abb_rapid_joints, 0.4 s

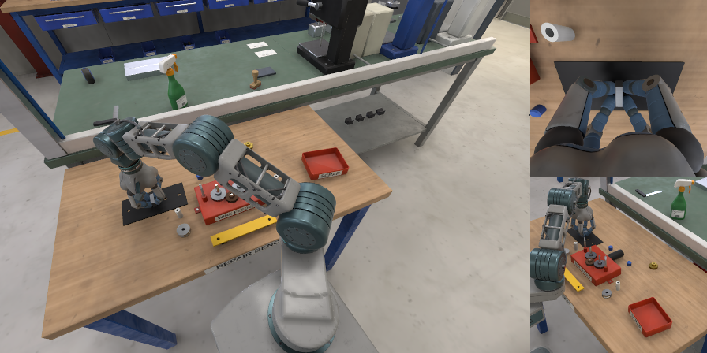R joints 32 -71 53 59 0 68 -1, 595 237 26, 0 0 -100, 77 64 0, 18, tips 0 -17 157, 20 0 157, 0 20 157, -17 0 156. Torso joints 560. Base. Camera 8 126 688, 56 -31 -76, -48 -88 0
MoveAbsJ [31.5,-71.1,52.7,59.4,0.4,67.9,-0.7], vmax, fine, tool0;
g_MoveTo 17.5;
Set_thumb [0.0,-16.9,156.6];
Set_index [19.7,0.0,156.8];
Set_middle [0.0,19.6,156.7];
Set_ring [-17.4,0.0,156.4];
Set_torso [559.8];
Set_base [0.0,0.0,0.0];

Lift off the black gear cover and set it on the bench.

MoveAbsJ [31.7,-71.2,52.5,59.6,0.4,67.9,-0.7], vmax, fine, tool0;
g_MoveTo 39.7;
Set_thumb [0.0,-29.8,156.8];
Set_index [31.5,0.0,157.1];
Set_middle [0.0,31.4,156.9];
Set_ring [-29.5,0.0,156.7];
Set_base [0.1,0.0,0.0];
